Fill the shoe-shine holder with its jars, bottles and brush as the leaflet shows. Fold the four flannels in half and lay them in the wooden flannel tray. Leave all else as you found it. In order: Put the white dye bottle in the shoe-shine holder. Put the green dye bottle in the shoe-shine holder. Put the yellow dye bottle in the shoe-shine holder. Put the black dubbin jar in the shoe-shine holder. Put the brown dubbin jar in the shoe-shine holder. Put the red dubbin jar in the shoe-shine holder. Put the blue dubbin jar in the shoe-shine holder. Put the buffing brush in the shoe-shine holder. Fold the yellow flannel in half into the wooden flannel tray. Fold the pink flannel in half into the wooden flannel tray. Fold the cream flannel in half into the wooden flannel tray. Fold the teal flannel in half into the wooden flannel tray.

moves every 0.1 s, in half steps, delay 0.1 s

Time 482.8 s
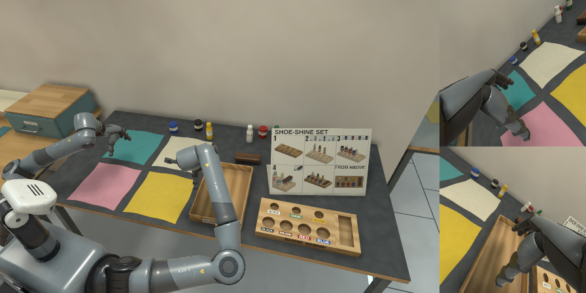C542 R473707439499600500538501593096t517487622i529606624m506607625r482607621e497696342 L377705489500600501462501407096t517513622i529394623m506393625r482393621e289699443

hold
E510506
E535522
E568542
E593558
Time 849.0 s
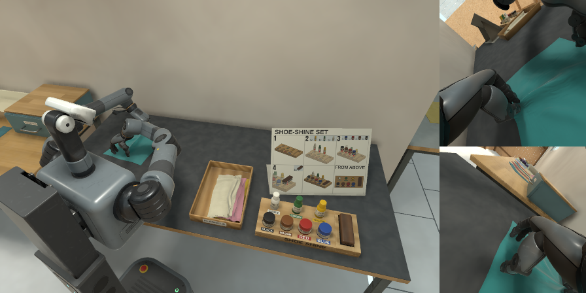C542 R360745519496600501408496538063t517508624i527586625m506587625r487540566e441677449 L382744566503600499408503539000t518467622i523454623m506459621r486457556e324682500

hold
hold
R500508500
R501514502 L502500499
R501516502
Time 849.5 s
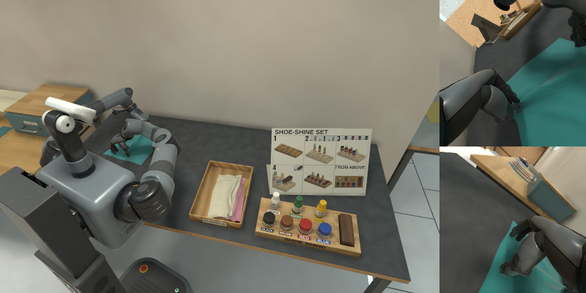C542 R360746519496600501408496538065t517506623i527587625m506588625r487540566e441677449 L382744566503600499408503539000t518467622i523454623m506460621r486457556e324682500

R500512500
R502510499
R502506499t500502500i500498500m500497500
R500506500500502500500t500506500m500498500
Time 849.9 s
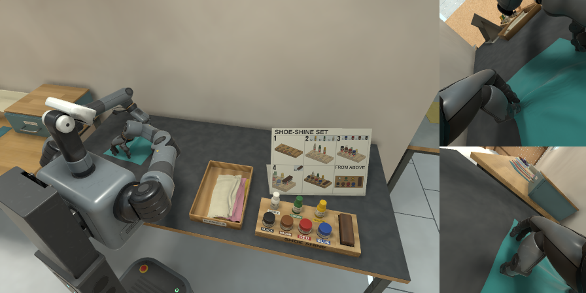C542 R360749520496600501408496538065t516506623i527587625m506588625r487540566e440679448 L382744566503600499408503539000t518467622i523454623m506460621r486457556e324682500

R496506502500504500500t500503500m500498500
Rt501503500m500499500
R494506501501504502500t501512500i500496500m500495499r500500498
R494506501501504502500t501504500i500498500m500498500r500500501
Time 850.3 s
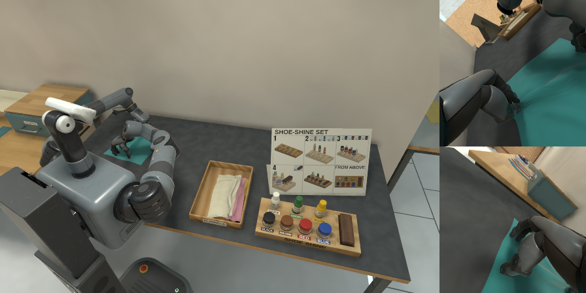C542 R360749520497600501409497540063t516506623i527585625m506585625r487540566e439679449 L382744566503600499408503539000t518467622i523454623m506460621r486457556e324682500

R493506499501504502500t501502500i500496500m500495500r500500501
R491506500501504502500i500495500m500495501r500500501
R491506500m500495500
R493504499501504502500t502503501i500495500m500495500
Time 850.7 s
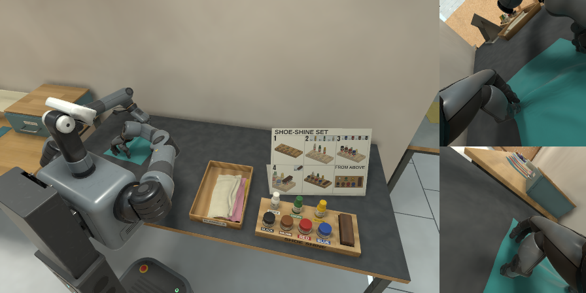C542 R359749520497600501410497543061t515504623i527581625m506580625r487540567e439678449 L382744566503600499408503539000t518467622i523454623m506460621r486457556e324682500

R493504499i500495500m500494500
R493504499501504502500i499495500
R493504499501504502500t502510500i500497499m500498499
R493504499501504502500t503524499i499492498m500493497r500500497
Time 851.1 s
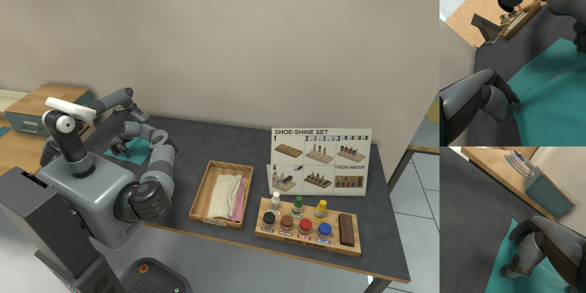C542 R358749520497600502411497545057t514501623i526576625m506574625r487540567e438678449 L382744566503600499408503539000t518467622i523454623m506460621r486457556e324682500

R491504500501504502500t504537496i499487497m500488496
R491506500501504502500t504538494i499485497m500486496r500500497
R492506502501504502500t504532492i499486497m500487496r500500497
R496502502500504500500t502520493i499487497m500488497r500500497
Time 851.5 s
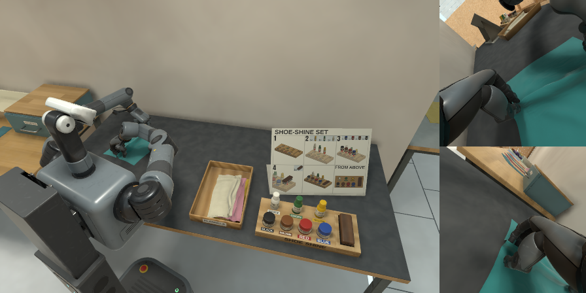C542 R357749520497600502412496548017t517530621i525564622m506563621r487541564e438677449 L382744566503600499408503539000t518467622i523454623m506460621r486457556e324682500

R498498501t501511496i499489498m500489498r500500497
R499498498500502500500t501509497i499489498m500491499r500500497
Rt501512496i499488497m500491498e504508498
Rt502514495i499486496m500490497r500501497
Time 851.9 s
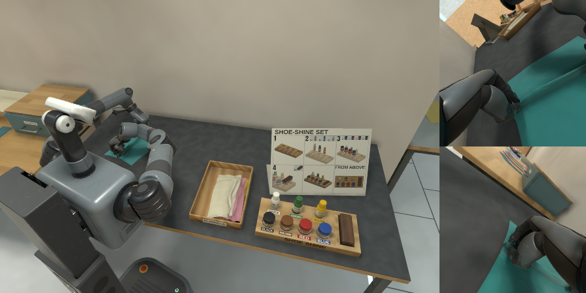C542 R356749521497600502413497550000t518541619i524557622m506554621r487541560e437677449 L382744566503600499408503539000t518467622i523454623m506460621r486457556e324682500

R500500500t502516493i499485495m500489496
R500498500t502518493i499484495m500488496
Rt502519492i499484494m500488495r500501499
Rt502521492i499483494m500488495
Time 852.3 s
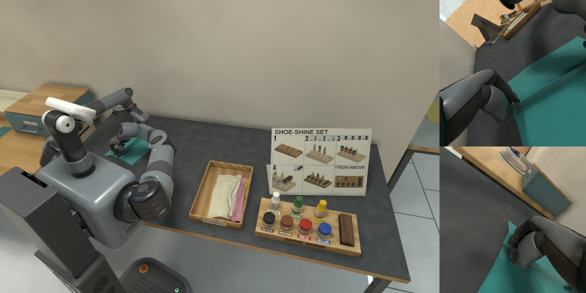C542 R356749521497600502413496550000t519539620i524555624m506550622r487541558e437678449 L382744566503600499408503539000t518467622i523454623m506460621r486457556e324682500

Rt502522491i499482493m500487494r500501499
Rt502523490
R499502498t502524489i498481492m500486492
R499500498t502525489m500486492
